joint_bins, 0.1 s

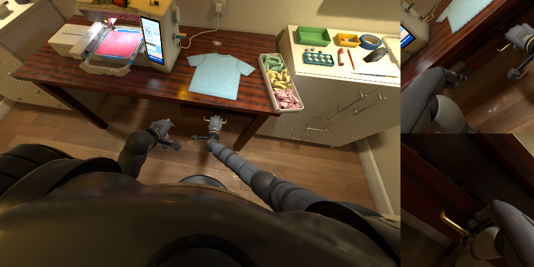R joints 19 -1 -60 49 -74 -46 112, 554 12 32, 56 0 -83, 83 2 56, 0, tips 15 47 122, 19 57 124, 4 57 124, -12 62 121, -28 60 109. L joints -27 14 -10 144 -3 -78 18, 325 196 234, 1 0 -100, -100 0 -1, 96, tips 15 12 123, 21 -106 124, 4 -106 125, -13 -107 122, -28 -104 102. Torso joints 658. Base. Camera 110 12 802, 41 8 -91, 19 -98 0

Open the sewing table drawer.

126 129 128 131 128 127 127 0 128 128 128 128 128 128 128 128 128 128 128 128 128 128 128 128 128 128 128 128 128 128 255 128 128 128 128 128 128 128 128 128 128 128 128 128 128 128 128 128 128 128
